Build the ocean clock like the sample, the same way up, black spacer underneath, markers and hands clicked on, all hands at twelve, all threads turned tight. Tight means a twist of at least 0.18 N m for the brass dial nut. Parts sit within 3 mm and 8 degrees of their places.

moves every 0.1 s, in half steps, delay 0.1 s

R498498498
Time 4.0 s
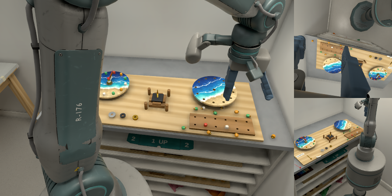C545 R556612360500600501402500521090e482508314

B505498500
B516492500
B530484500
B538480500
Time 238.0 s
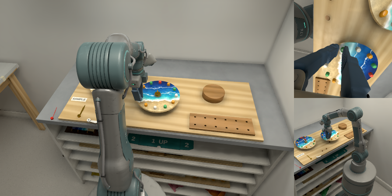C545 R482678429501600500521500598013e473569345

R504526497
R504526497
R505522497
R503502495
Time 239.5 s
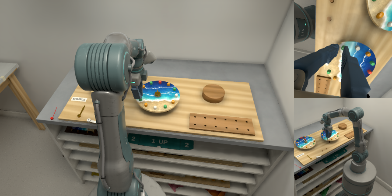C545 R482673428500600500521500598013e473568342

hold
R484498491502500498500
R462498485503502495507
R433498475507502492500
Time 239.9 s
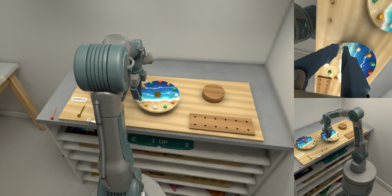C545 R478674427502600501521499598013e472567340

R413500468510502492500
R394502461514502490500
R384504460518502491500
R378506458522502496500
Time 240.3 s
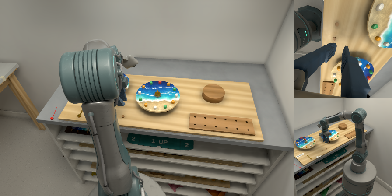C545 R456674419510599511523487597020e468565330

R378508460521502500500
R378510461520502503500
R380516463517500506500
R395526469509498507500
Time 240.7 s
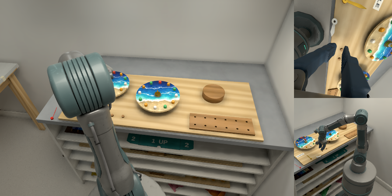C545 R430677411510596526524473593020e465565325

R420536479505498506500
R457536493
R487528501
R502514504
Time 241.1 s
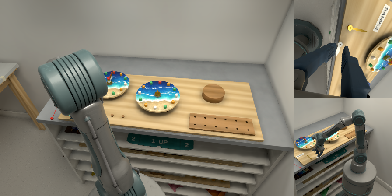C545 R419684409508596528524471593020e460566329

hold
hold
hold
R501508502
R501520506500498500500
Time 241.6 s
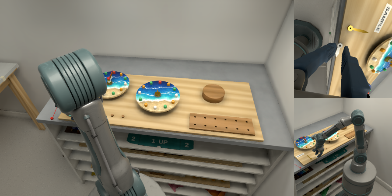C545 R419685409507596528524471593020e460566331

R500526509
R501524506
R501524502
R502524499
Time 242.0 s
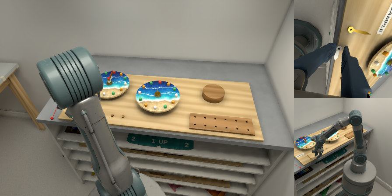C545 R419691411507596528523471593020e457567335

R501516497
hold
R501500497
hold
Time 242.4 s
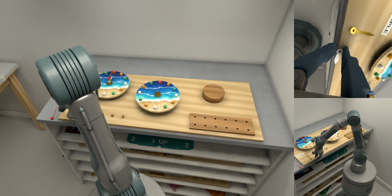C545 R419694411507596528523471593020e456568336

hold
hold
R501502497
hold
hold
R501504497500500500496
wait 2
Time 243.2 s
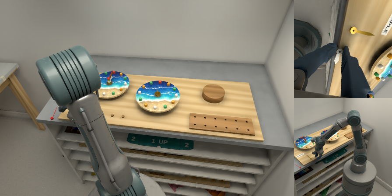C545 R419694411506596528523471593017e456567336

hold
R501502497
R501498497
R501492497
R501482497
R501472497
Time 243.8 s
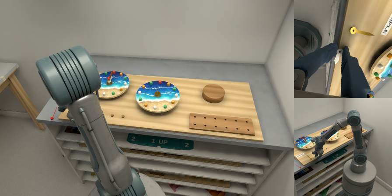C545 R419693411507596528523471593017e456567335

R499462487
R498458479
R499470483
hold
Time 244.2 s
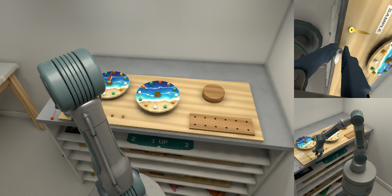C545 R418685408507596528523471593017e460566330

hold
hold
hold
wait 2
R517492504497492497500
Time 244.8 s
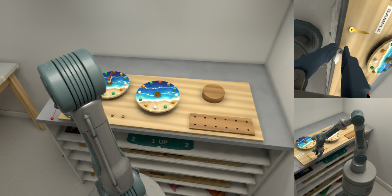C545 R418686409507596528523471593017e460566330

R534486509492484492500
R561480517490476491500
R585474523488470489500
R602468531483460490500
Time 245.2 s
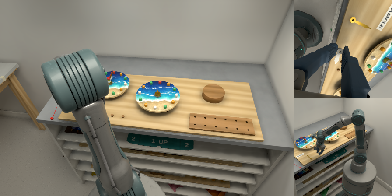C545 R430682412508597522505477597017e463565329

R611466534480450492500
R614466535479440496500
R613466533480434501500
R612466534483430507500
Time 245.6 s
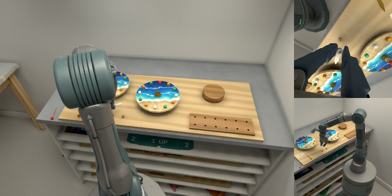C545 R454675420503599510464492593017e468566331

R611468535488428511500
R610470536495428515500
R611472536502426518500
R613474539508428521500
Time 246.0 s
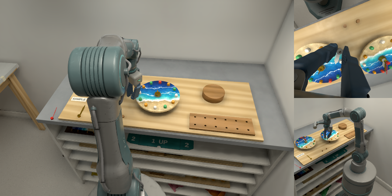C545 R478669428488599504422489562017e474567339

R611478538514434519500
R597492534514442517500
R578506527512452514500
R545518516508472507500
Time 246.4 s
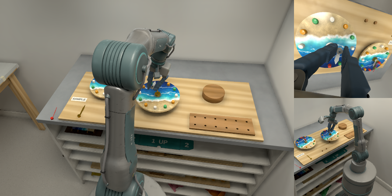C545 R499667436473596505406473522017e484571350

R515522505
R499514496502498499500
R497504497
hold
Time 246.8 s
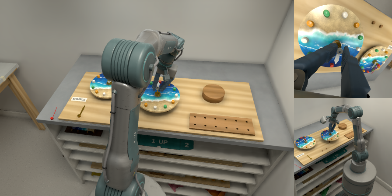C545 R501671437472596506406471517017e486572352

hold
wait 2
R497498499
hold
R497498499
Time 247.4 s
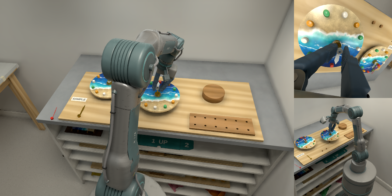C545 R501671437472596506406471517017e486572352

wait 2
R499504498497500499500
R501510497
R501514497497500499500
R501512497
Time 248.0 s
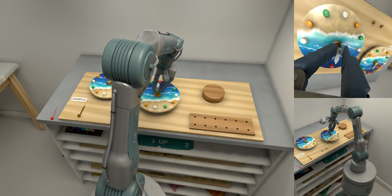C545 R501673437472596504406472517017e486573353

R499510498
R499510498
R499506498
R499502498
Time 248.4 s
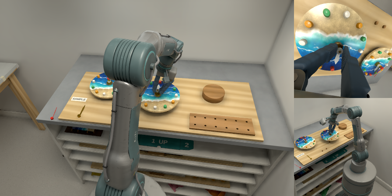C545 R501675437472596504406472517017e487573354

hold
R497498499
R500498500
hold
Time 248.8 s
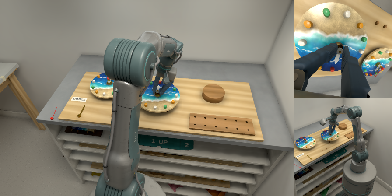C545 R501676437473596504406472517017e487573354

R499500498
hold
hold
hold
R497502499
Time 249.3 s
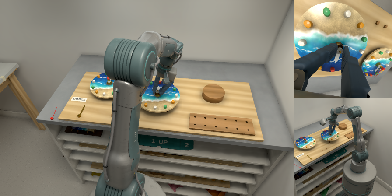C545 R501676437473596504406472517017e487573354

R497506499500502500505
hold
hold
hold
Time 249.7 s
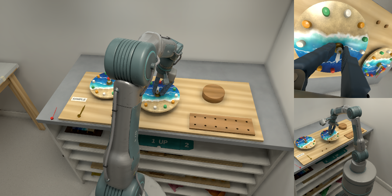C545 R501677437472596504406472518022e487574355

hold
R497494499
R497490499501500497500
R497486499500498487500
R499484496496498476500
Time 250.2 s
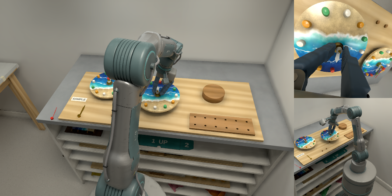C545 R501676437474597504405474518022e485573354

R501486497496498468500
R504488499497498468500
R502494500497498478500
R502496500
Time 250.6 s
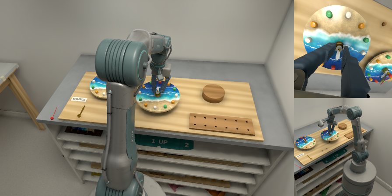C545 R501674437495600501402495517022e481572352

hold
hold
hold
hold
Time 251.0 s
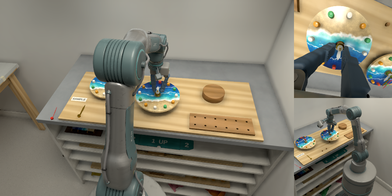C545 R502674437497600500401497517022e481572352

R499498514502490500500
R500498531500478500500
R500500538500472500500
R502502536500474500500
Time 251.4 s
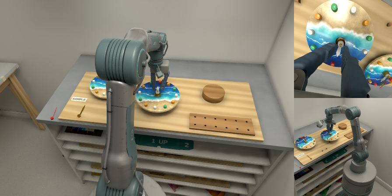C545 R502674443497600500400497504022e481574357

R501514520
R500526506
R502520500502508500500
R504506498502518500500
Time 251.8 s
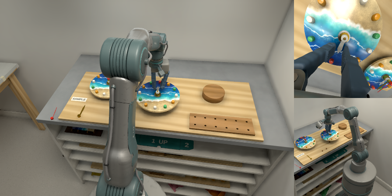C545 R502678446497600500400497500022e482576361

R506498498500520500500
R506498498500518500500
R504498500500516500500
R504498498500512500500
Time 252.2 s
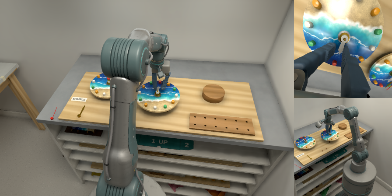C545 R503678446497600500401497513022e483576361

R502496498500508500500
hold
R500498498
R500498498
R500494498500496500500
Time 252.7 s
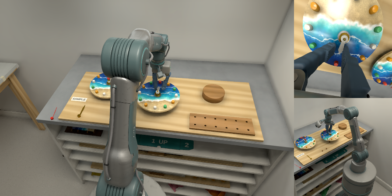C545 R504678446497600500402497517022e483576361

R498486498500494500500
R498478498500494500500
R497474492502498500500
R491480465500504500500
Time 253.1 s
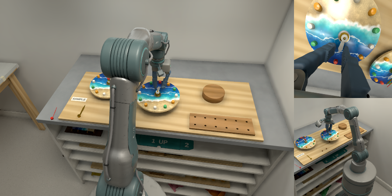C545 R503675445497600501401497514022e482575359

R485492440500508500500
R488498451
R496498480
hold
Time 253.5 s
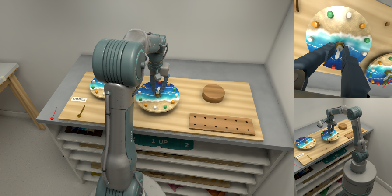C545 R501674437497600501402497517022e481571352

hold
R506500497
R509504496
R507510497
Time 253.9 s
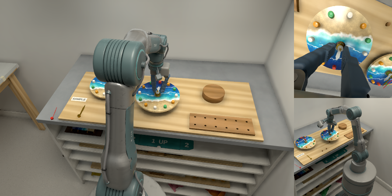C545 R503675437497600501402497517022e481572352

R504514497
R500518498
R500526498
R500526498
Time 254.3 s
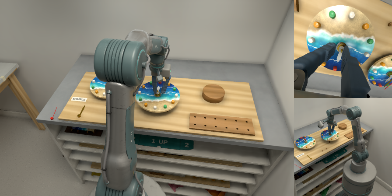C545 R503676437497600502402497517022e481572353

R500524498
R500512498
R500500498
R500492498
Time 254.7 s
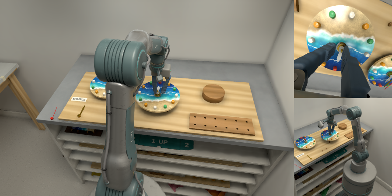C545 R503676437497600501402496517022e481572353

R500484498
R493480497
R487484498
R490490500
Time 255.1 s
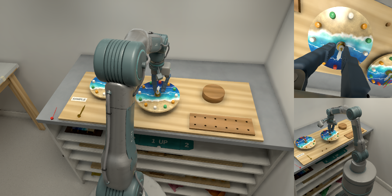C545 R502673437497600501402497517022e481571352

hold
hold
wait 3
R502498498
hold
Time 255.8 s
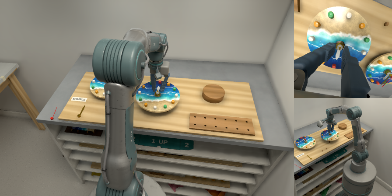C545 R502672437497600501402497517022e481571352

hold
hold
R504480497502500500500
R515462495506500499491
R551462490506502497500
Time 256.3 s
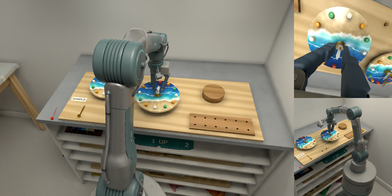C545 R503670437497600502402497517022e480571349

R586480484503504495500
R612510481499506494500
R612536478495506497500
R572546483494504499500
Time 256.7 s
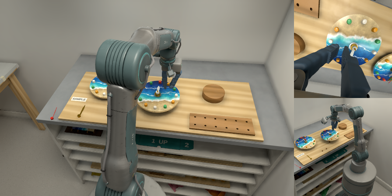C545 R522669434500600503402499520013e487572351

R527540490496500499500
R501520496
hold
R498498498
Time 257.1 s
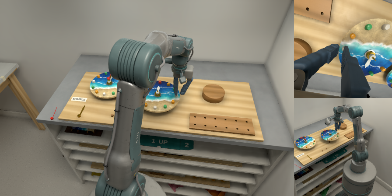C545 R528676432500600501402500521013e489573353

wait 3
R498498498
hold
hold
R496510501
R494524501
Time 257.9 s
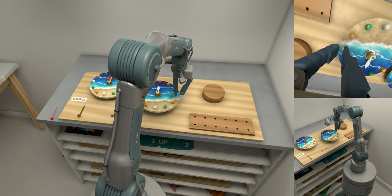C545 R528676432500600501402500521013e489574354

R494530499498500500500
R492532500
R490532500
R490528500
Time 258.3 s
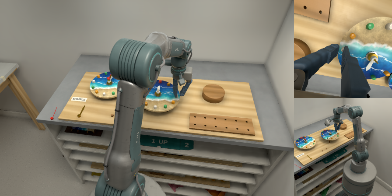C545 R528678433501600501402500521013e490574355

R494504499
R500480498
R500470498
R501474494
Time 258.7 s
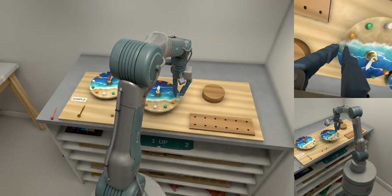C545 R528676433500600499402500521013e489574354

R499486494
hold
hold
R483486497504502499500
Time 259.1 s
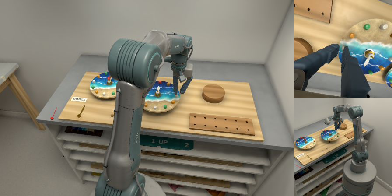C545 R528674433500600500402500521013e489573353

R464474495506502501505
R434470489509500502500
R407476488509500504500
R384482485510500506500
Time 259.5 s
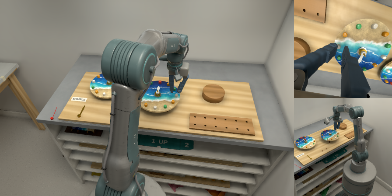C545 R518670431499600505402498521018e483569345

R373486482508500508500
R368490483509500510500
R366494482509500512500
R365496482507500512500
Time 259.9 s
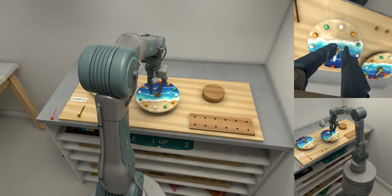C545 R491667428494599511403491521018e475566334

R366498482506500515500
R365502482507500515500
R365504481505498515500
R364506481503498516500
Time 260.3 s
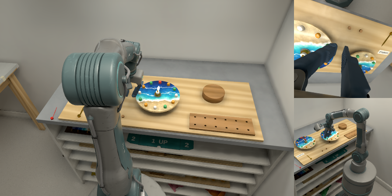C545 R462668424485598516404482521018e471565327

R366508482500498517500
R367512482497496516500
R367518479497494514500
R369526479496492512500
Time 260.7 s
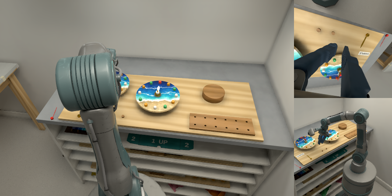C545 R434670421475596515406473519018e467565329

R376534481494492511500
R398546486490494506500
R426552490489496504500
R456544495491498503500
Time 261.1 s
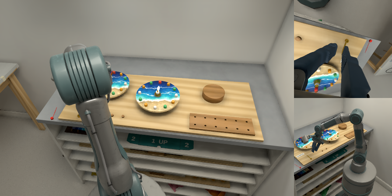C545 R410679417471595508406470516018e460568339

R480530497
R495514498
hold
hold
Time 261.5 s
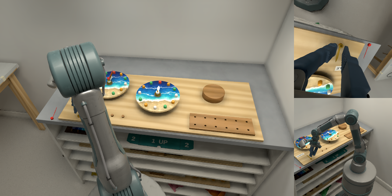C545 R405685417470595505406469517018e458569343

R502498499
hold
hold
R503498497
hold
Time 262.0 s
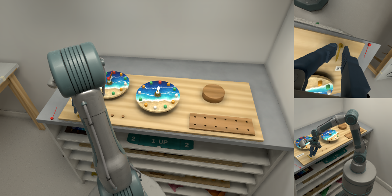C545 R406685417469595505406469517018e458569343

R504498499
hold
hold
R501496497
R497502497
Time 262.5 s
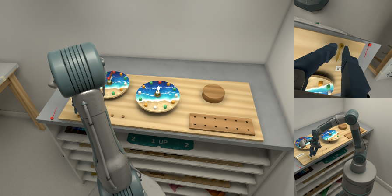C545 R406685417469595505406469517018e458569343

R489514498
R485524499
R485524499
R491524499
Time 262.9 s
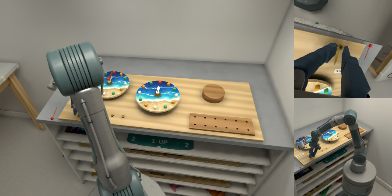C545 R403690417470595505406469517018e456570346

R497526497
R501520497
R501510497
hold
